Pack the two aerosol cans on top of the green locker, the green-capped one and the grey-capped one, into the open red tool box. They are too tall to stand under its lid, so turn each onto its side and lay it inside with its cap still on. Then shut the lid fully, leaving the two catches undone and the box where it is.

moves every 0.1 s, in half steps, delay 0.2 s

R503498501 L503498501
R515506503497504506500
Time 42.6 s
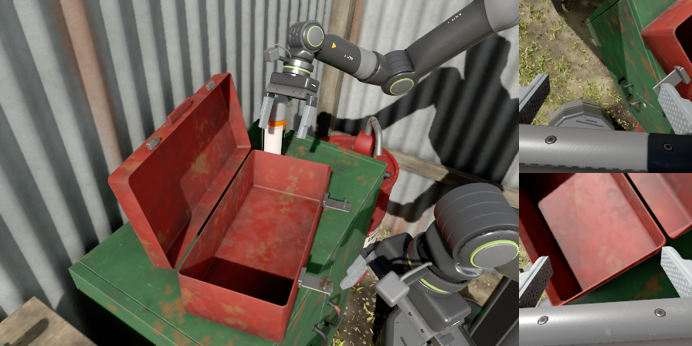C538 R513618437477584451431521569110e591600483 L538619319473596507456481588110e619599321

R535516505492508514500
R559528514487512521500
R581536527479514528500
R588542544474512531500
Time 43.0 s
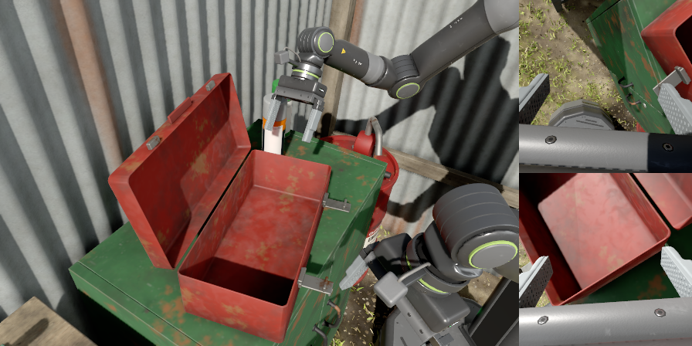C538 R517621437469580449432519571110e596604486 L538619319473596507455481588110e618599321

R581546559471510530500
R565548576474510531500
R549546589479514531500
R533538605485522530500
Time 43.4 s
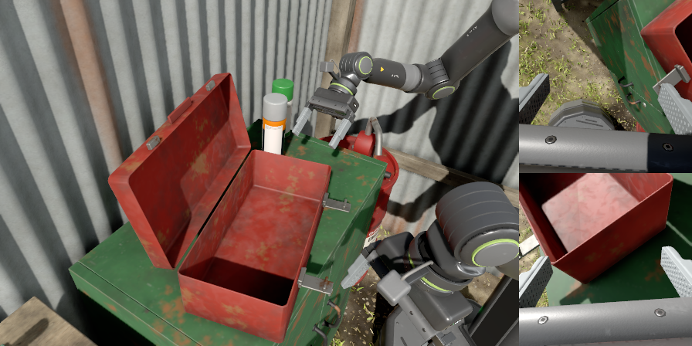C538 R535630448448560439435518574110e628613502 L539619319473596507456481588110e618599321

R521530615490528531500
R514522616496534530500
R511514614499540526500
R509504599501540522500
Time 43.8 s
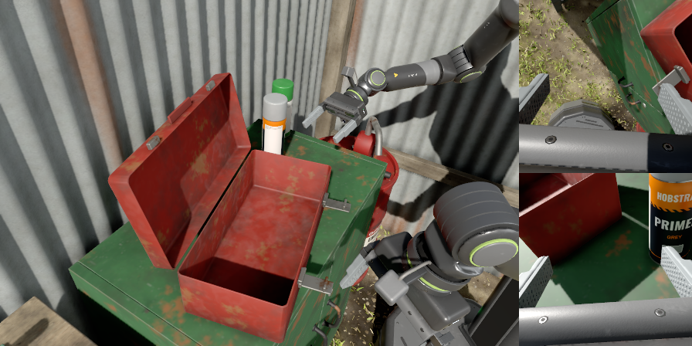C538 R542639472426539445445512583110e651607517 L538619319473596507456481588110e618599321

R505498580501538518500
R501496553503530512500
R499498526501520506500
R500496512499512503500
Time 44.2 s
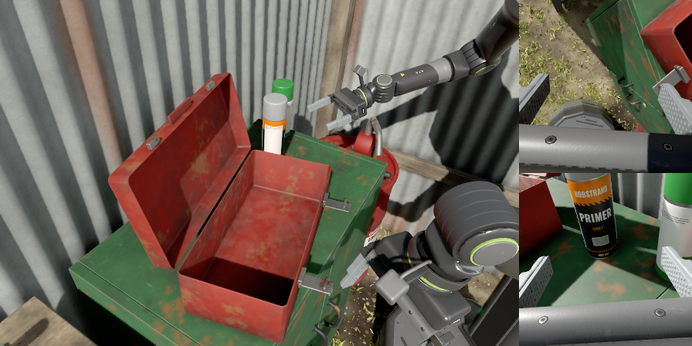C538 R543640493409528469470505595110e662603520 L538619319473596507456481588110e618599321

R502498511499510503500
R502498511499510503500
R502496511499508503500
R499492510499508503500
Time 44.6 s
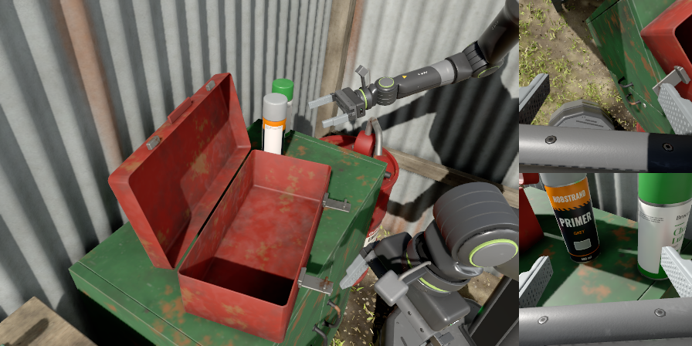C538 R542640496406526479479504598110e663603519 L538619319473596507456481588110e618599321

R499496510501510502500
R496496516501518497500
R490494522499530494500
R482492524499540487500
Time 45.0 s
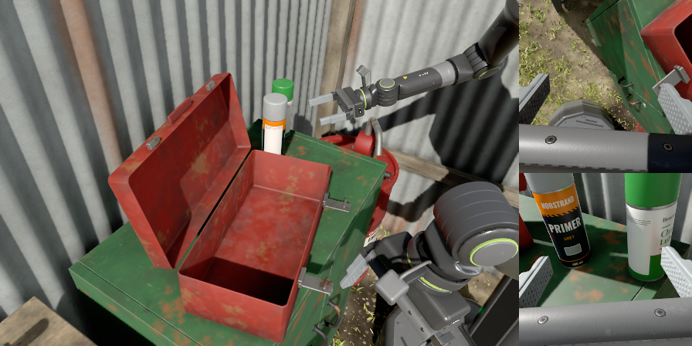C538 R542639499404524486487504599110e664604518 L538619319473596507456481588110e618599321

R478492518499542478500
R480488514498538473500
R484484512499534470500
R491484512499528475500
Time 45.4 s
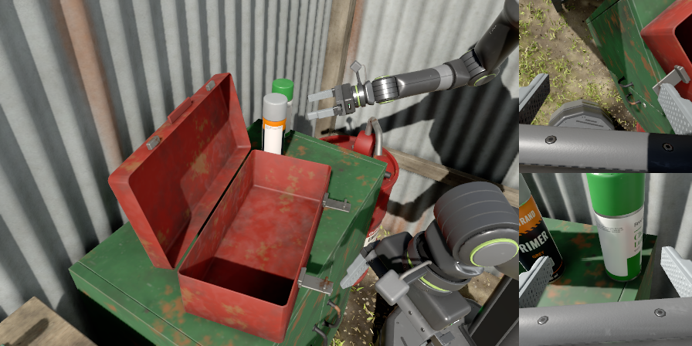C538 R537637504407536513516505599110e660608514 L538619319473596507455481588110e618599321

R499484510502522483500
R502486508501514490500
hold
hold
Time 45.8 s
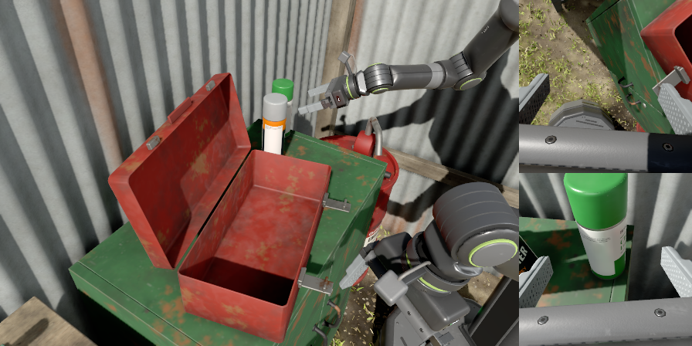C538 R535634506419550530535500594110e650610512 L538619319473596507456481588110e618599321

hold
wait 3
R503496498
hold
hold
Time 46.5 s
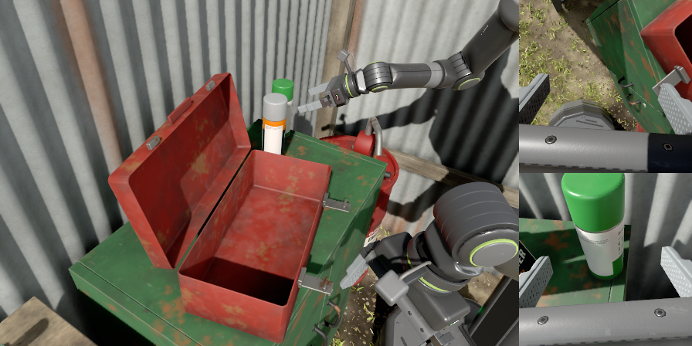C538 R535634506419551531536500593110e649610512 L538619319473596507456481588110e618599321

R500500500
R484514505
R466528508
R450540513
R443548517
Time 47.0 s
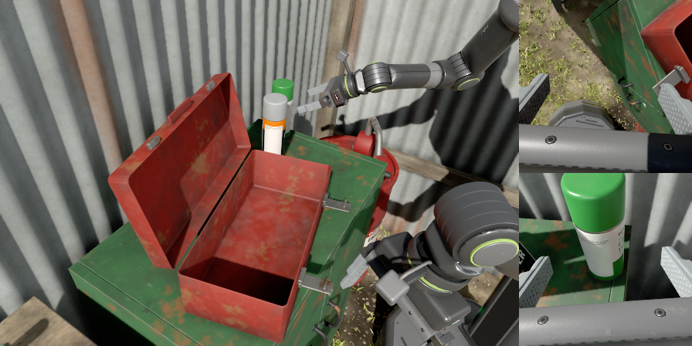C538 R533635507419551531536500593110e648610511 L538619319473596507456481588110e618599321

R446544518
R453536515
R463526512
R474516511
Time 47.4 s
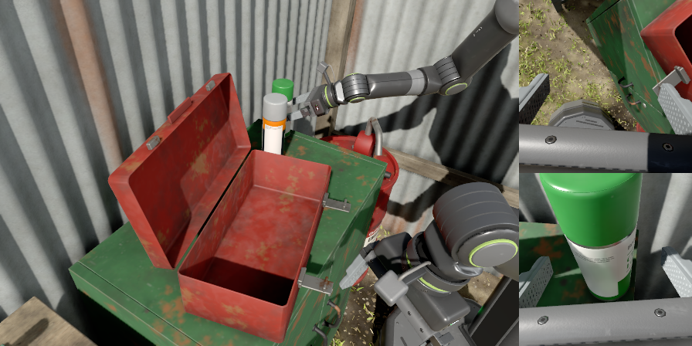C538 R521645510419551531536500593110e638612507 L538619319473596507455481588110e618599321

R487508505
hold
hold
R503496501502500499460
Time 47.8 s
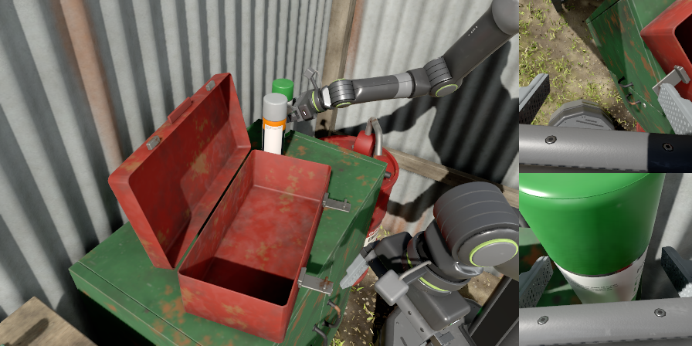C538 R514650513419551531536500593110e631612505 L538619319473596507456481588110e618599321

R503496501502500499460
R502498499500500500460
hold
R503498498500500500460
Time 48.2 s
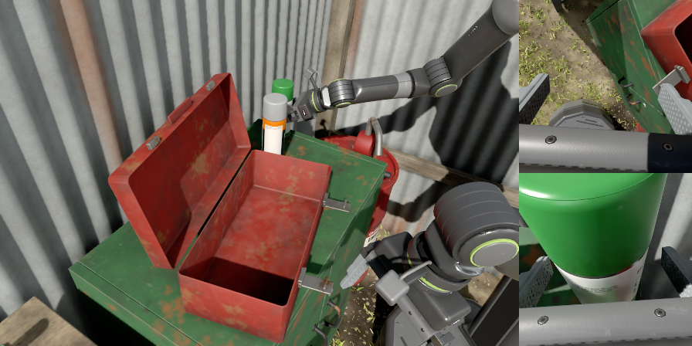C538 R514650513420551531536500593110e631612505 L538619319473596507455481588110e618599321

R503496498500500500460
R502496499500500500460
R502496499500500500490
R502496499500500500490
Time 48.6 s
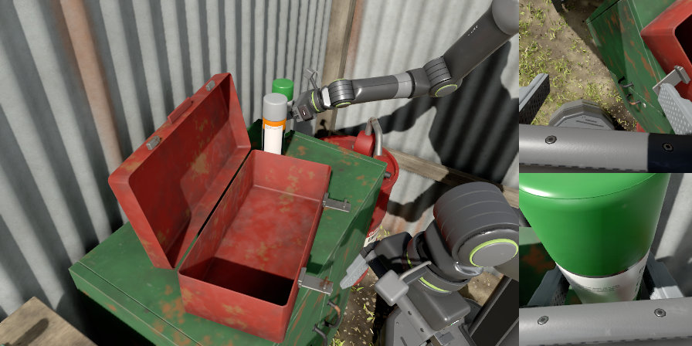C538 R514650513420551531536500593065e631612505 L538619319473596507455481588110e618599321

R502496499500500500490
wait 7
R503496498
hold
hold
R503468501499502503500
R500436507495506503500
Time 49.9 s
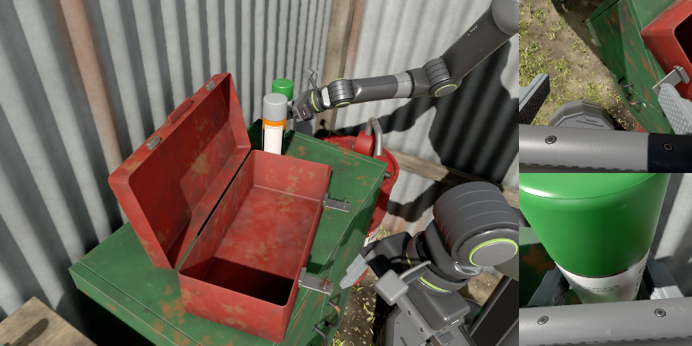C538 R514650513420551531536500593065e631612505 L538619319473596507456481588110e618599321

R497410511487510505500
R495392512481516507500
R497382506473520506500
R498380497466522506500
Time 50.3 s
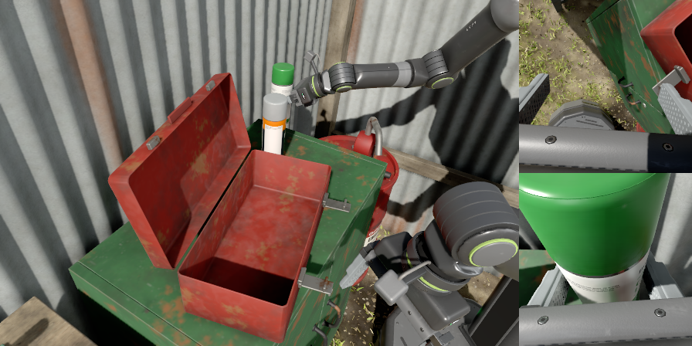C538 R513636515420551532541507591065e630608510 L538619319473596507456481588110e618599321

R501380481462526506500
R504382467458528504500
R505392449455530503500
R502406432454530504500
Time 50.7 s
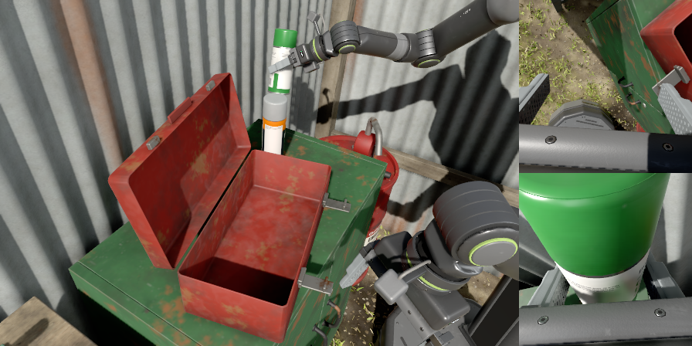C538 R513610513424557532556532577065e623598521 L538619319473596507456481588110e618599321

R498430413453530502500
R497452400452530500500
R497478386451528499500
R497500379452526498500
